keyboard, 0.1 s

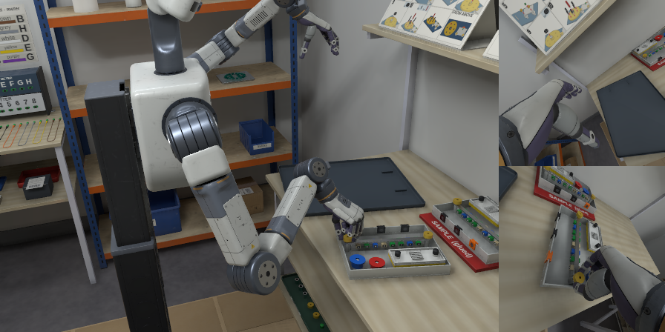R 232 762 1072, -1 100 -1, 94 1 -35, 10, tips 14 29 124, 16 63 125, 6 45 69, -10 42 62, -21 40 56. L 209 350 1526, 0 100 0, -97 0 -23, 96, tips 15 12 123, 21 -106 124, 4 -106 125, -13 -107 122, -28 -104 102. Base. Camera 814, -3 44 90, 100 6 0

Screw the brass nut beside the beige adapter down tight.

R> z3 thumb 0 -3 0 index 0 3 0
